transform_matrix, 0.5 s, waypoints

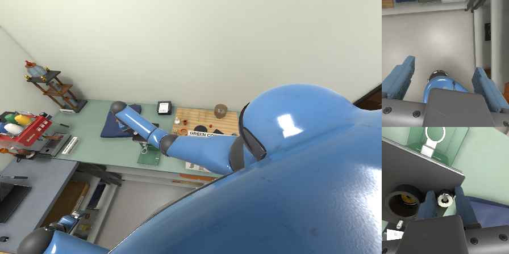R 638 -33 1022, 0 0 -100, 17 99 0, 31. L 376 387 992, 29 18 -94, 50 -86 -1, 94. Base. Head -38 55. Camera 87 -44 1701, 45 -35 -82, -62 -79 0
right matrix: -0.986 0.169 -0.001 0.638 0.169 0.986 0.000 -0.033 0.001 0.000 -1.000 1.022; gripper: 0.031
left matrix: 0.814 0.502 0.292 0.376 0.470 -0.865 0.176 0.387 0.341 -0.006 -0.940 0.992; gripper: 0.094
base: 0.000 0.000 0.000
head: -0.663 0.960

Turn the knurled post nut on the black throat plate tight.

right matrix: -0.986 0.164 0.005 0.637 0.164 0.986 0.007 -0.033 -0.003 0.008 -1.000 1.022; gripper: 0.013
left matrix: 0.814 0.502 0.292 0.376 0.470 -0.865 0.177 0.387 0.341 -0.006 -0.940 0.992
